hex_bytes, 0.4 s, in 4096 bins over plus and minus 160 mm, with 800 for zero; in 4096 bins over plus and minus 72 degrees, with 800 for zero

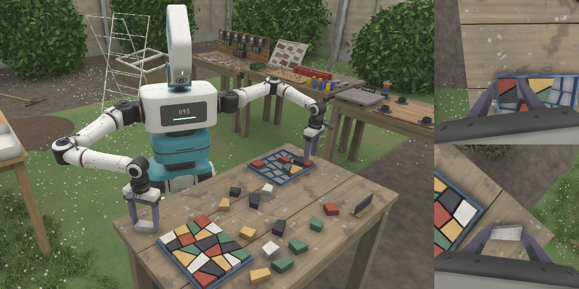R -261 840 932, 1 100 1, -95 0 32, 81. L 482 803 1404, 0 100 0, -67 0 -74, 68. Base. Camera 873, 1 47 88, 100 -1 0

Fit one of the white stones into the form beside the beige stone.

7FD80161A80080080071A80080080080080080078B800800800
